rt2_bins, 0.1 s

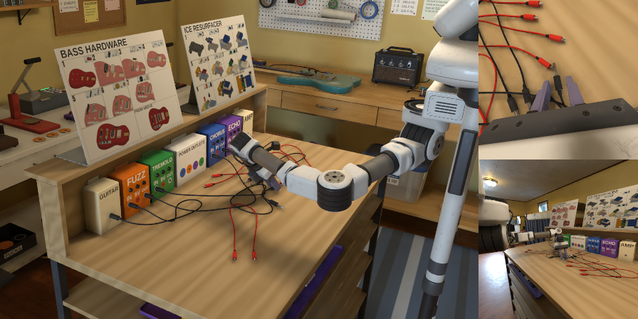R 673 75 870, -26 -56 -78, -90 43 -1, 30. Base. Camera 67 1454 1600, 44 -81 -39, -87 -49 3

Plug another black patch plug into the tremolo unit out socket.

0 128 128 127 128 128 128 184 128 128 128
